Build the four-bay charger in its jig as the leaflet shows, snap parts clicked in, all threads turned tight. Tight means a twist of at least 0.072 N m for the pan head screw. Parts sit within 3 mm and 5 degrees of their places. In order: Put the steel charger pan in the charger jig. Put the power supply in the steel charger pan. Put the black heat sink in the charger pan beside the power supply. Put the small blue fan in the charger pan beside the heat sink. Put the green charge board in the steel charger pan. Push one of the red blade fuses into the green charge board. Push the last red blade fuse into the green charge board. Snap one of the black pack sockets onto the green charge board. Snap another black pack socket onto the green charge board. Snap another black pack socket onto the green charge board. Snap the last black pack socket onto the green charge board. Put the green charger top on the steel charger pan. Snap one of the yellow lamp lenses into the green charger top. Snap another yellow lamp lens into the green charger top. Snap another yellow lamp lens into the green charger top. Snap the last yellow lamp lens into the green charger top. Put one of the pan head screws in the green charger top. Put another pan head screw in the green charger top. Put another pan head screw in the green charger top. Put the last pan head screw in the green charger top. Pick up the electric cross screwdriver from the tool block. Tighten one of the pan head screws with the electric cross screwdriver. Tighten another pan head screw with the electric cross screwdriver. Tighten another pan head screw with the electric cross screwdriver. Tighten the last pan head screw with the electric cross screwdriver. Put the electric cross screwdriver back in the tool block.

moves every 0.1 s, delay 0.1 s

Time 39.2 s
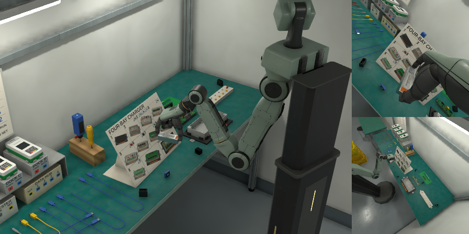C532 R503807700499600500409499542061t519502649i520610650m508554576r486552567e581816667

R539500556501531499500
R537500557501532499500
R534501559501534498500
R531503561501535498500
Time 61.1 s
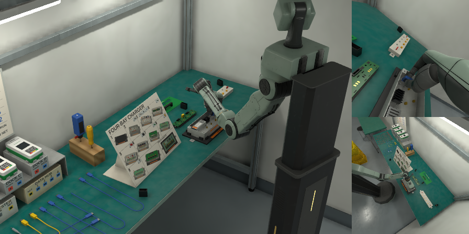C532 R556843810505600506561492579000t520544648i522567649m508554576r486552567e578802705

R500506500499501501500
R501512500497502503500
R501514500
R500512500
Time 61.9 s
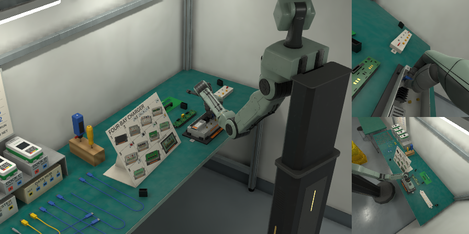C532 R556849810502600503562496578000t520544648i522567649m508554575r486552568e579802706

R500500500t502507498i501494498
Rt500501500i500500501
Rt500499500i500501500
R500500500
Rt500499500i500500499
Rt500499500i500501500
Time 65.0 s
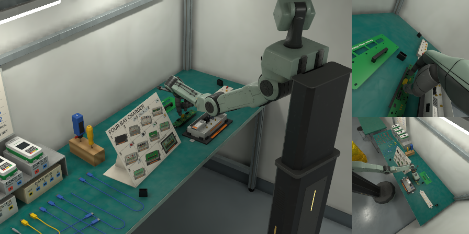C532 R516845813501600500557500582018t519530649i520582650m508552589r487549580e555779719

hold
hold
R500500500
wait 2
R499506500t500505499i500499500
R499511500500499501500t500507500i500496501
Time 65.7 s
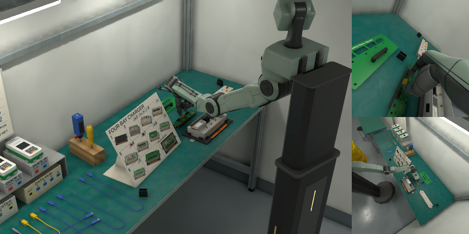C532 R516846813500600500557500582018t519530649i520582650m508552589r487549580e554779719

R500512500i500496500
R500510500t500504500i500495500
R500505500t500505500i501493500
hold
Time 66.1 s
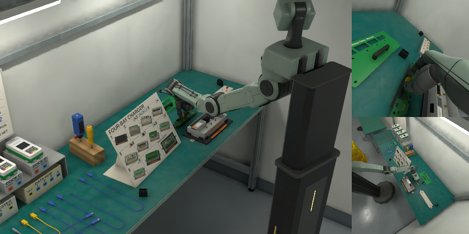C532 R515851813500600500556500583009t519537649i520577650m508552589r487549580e554779719

Rt500504500i501494500
Rt500501499i500497499
Rt501509497i501490497m500500499r500500498
Rt502517494i503482493m501500496r500500496
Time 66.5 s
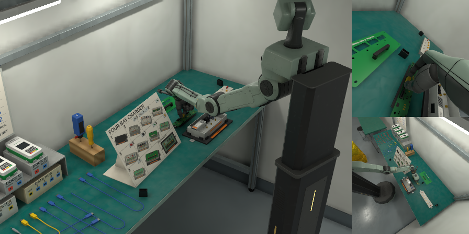C532 R515851813500600500556500583005t519539649i521573651m507552589r487549580e555779719

Rt503523492i504478491
Rm500500496r500500496
Rm500500496r500500497
Rm500500496r500500497
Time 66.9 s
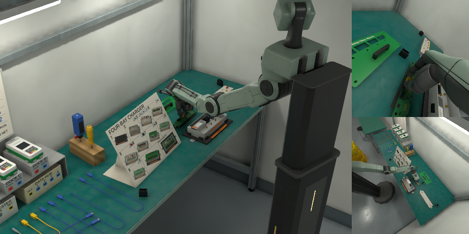C532 R515851813500600500556500583002t519540648i521571650m508552585r487549575e555779719

Ri503480492m500500496r500501497
hold
R500498500m500500496r500501497
R500489500
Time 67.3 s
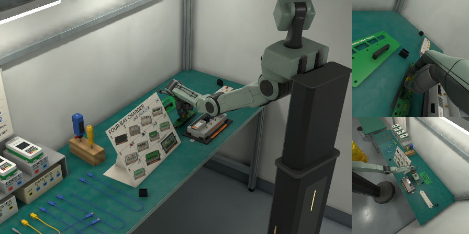C532 R515851813500600500556500583002t519540648i521571650m508553580r487550572e555779719

R502479499m500500497r500501497
R508476494m500501498
R515479489501501499500
R519481487m500501499r500501499
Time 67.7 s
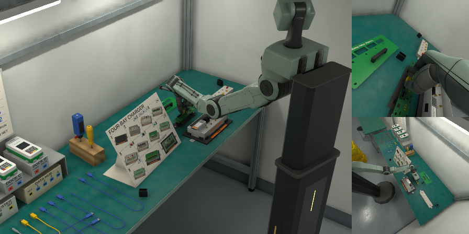C532 R518842812500600501556500583003t519540648i521571650m508553577r486551569e558786715

R524486483500501499500
R531494479500501499500
R535498476501502499500
R540499473501502499500
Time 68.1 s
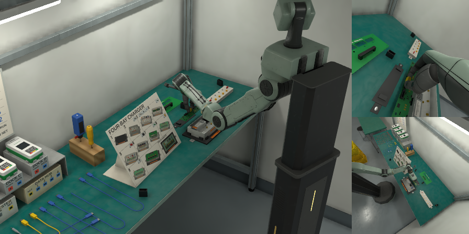C532 R529837804500600502558498582003t519540648i521571650m508554576r486551568e567798706

R544501469501502498500
R540509472
R533517478500501498500
R521519486500501499500
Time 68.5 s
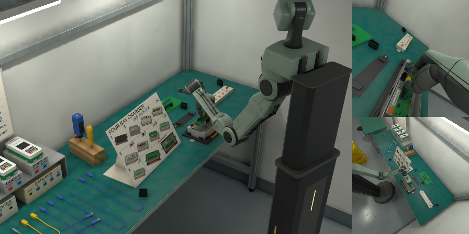C532 R547839792501600504559496580003t519540648i521571650m508554576r486552568e579809693

R508516495
R501510499
hold
hold
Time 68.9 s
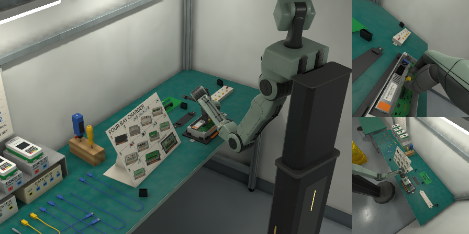C532 R550845789502600504560495580003t519540648i521571650m508554576r486552568e581810690

hold
hold
hold
hold
R500504500497500499500
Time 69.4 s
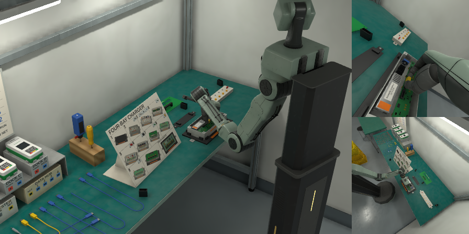C532 R550845789502600504560495580003t519540648i521571650m508554576r486552568e581810691

R501508501494499499500
R501510501
R500509500
R499505499
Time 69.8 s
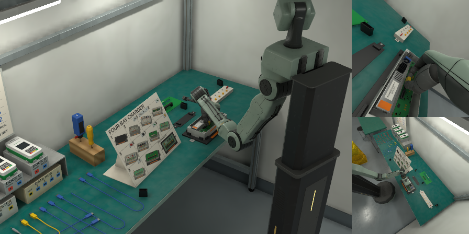C532 R551849789503600499559499581003t519540648i521571650m508554576r486552568e580809692

hold
hold
hold
Rt502511497i502490497
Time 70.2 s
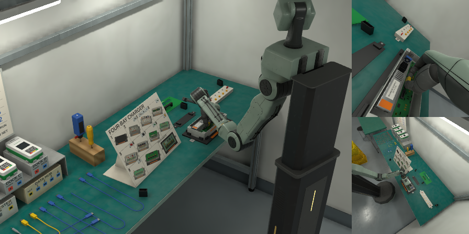C532 R550849789503600499559499581003t519540648i521571650m508554576r486552568e580809692

Rt501500500i500499500
R500499501t500499500i500501500
hold
R500500500t500499500i500500499
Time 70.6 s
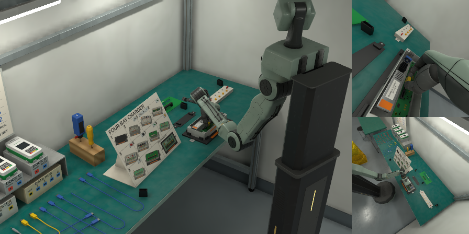C532 R550849789503600499559499581006t519538648i521573650m508554576r486552568e580809692

Ri500501500
Rt500499500i499502500
R500498500t500499500
R500492500i500501500
R500485500m500500502r500498504
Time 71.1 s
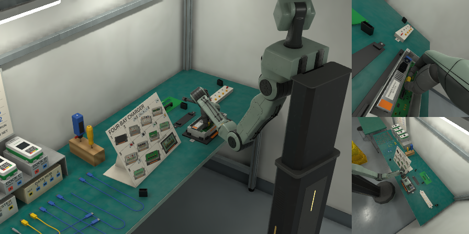C532 R550848789503600499559499581008t519537648i521575650m508554576r486552568e580809692

R500482500t500499500i500501500m500500505r500499506
R500483500m500499505r500499506
R500490500m500499509r500499507
R500497500i500501500m500500505r500499506
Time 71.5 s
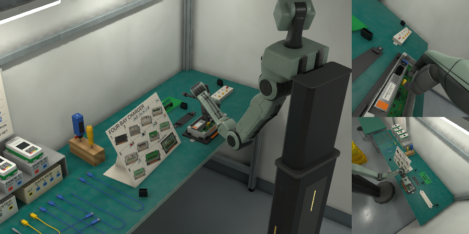C532 R550841789503600499559499581009t519536648i521576650m508553582r487550575e579809694

Rm499501505r500499505
Rm499500503
Rm500500502
Rt500494502i499507502m500500502
Rt500480503i498522503m500500502
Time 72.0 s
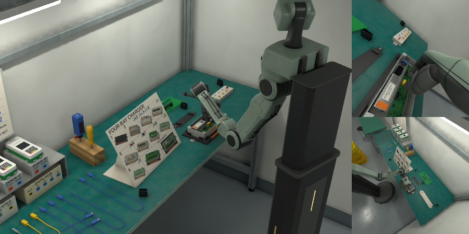C532 R550841789503600499559499581010t519536648i521577650m508553587r487549580e579809694

Rt500465502i498538501
Rt501459498i500539497
Rt501469496i501526495
hold
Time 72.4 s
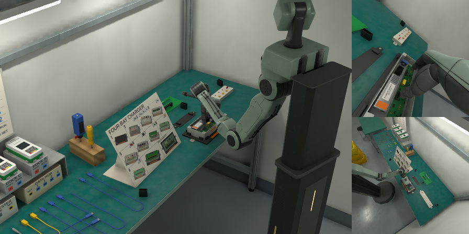C532 R550841789503600499559499581069t519497650i519618651m508553589r487549580e579809694

Ri500505498
hold
R499499500t500502500i499499500
R492492503500498500500t500505501i500496500
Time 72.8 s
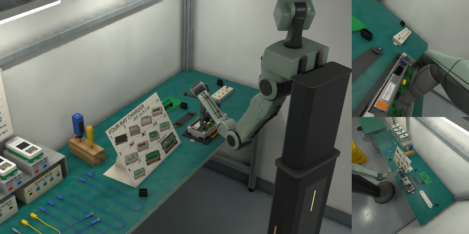C532 R550841789503600499559499581080t520487648i520620650m508553589r487549580e579808694

R482485508500495500500t500508501i500494500
R465487515501491501500t500510501i500494499
R453494519501488501500t500511500
R456498517501488500500t500511500
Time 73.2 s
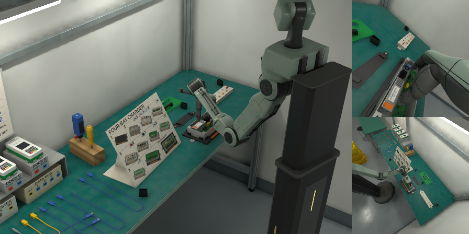C532 R539836794502600500551499586065t520497649i520609652m508553589r487549580e572803699

R468499513501491500500t500511500i500498499
R483499507t500509498i500493500
R496499502501499501500t500510492i500490496
Rt501511485i500489490
